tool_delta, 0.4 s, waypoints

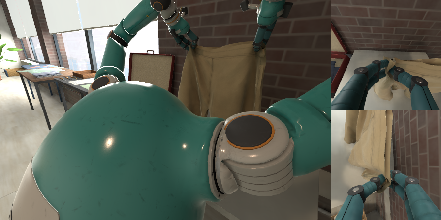R 310 5 575, 20 80 56, 57 -56 60, 0, tips 0 -9 146, 12 4 148, -12 5 148. L 111 9 758, 54 62 57, 73 0 -69, 0, tips 0 13 145, 12 -1 147, -12 -3 146. Base. Camera 552, 0 38 92, 100 0 0

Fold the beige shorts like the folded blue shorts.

R500500500500501500500t500524487i500481489m500480489 L501500499499500501500t500479489i500518490m500515492 B491501500
